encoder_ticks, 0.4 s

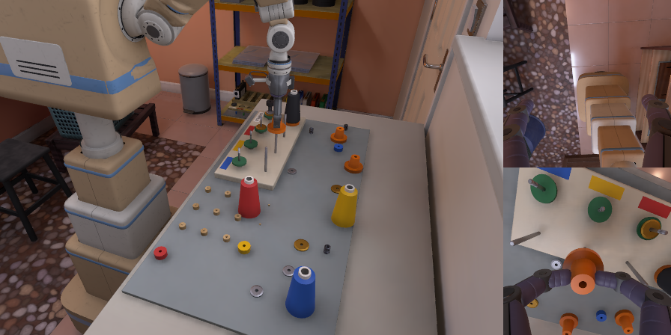R joints 20 135 -62 131 -38 12 87, 112 -547 990, 0 0 -100, 95 30 0, 22, tips 0 -24 131, 0 14 131. L joints 119 3 -121 73 -70 36 -111, 454 134 1057, 0 0 -100, 0 -100 0, 126, tips 0 75 146, 0 -74 147. Torso joints 548. Base. Camera -722 -784 1480, 75 28 -60, 35 -94 0
2278,3582,1337,3544,1612,2185,3040,22,0,-24,131,0,14,131,3407,2083,667,2883,1255,2452,781,126,0,75,146,0,-74,147,548,0,0,2048

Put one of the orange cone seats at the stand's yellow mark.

2269,3529,1311,3533,1624,2132,3036,7,0,-18,128,0,5,126,3407,2082,667,2883,1255,2453,780,126,0,75,146,0,-74,147,548,0,0,2048
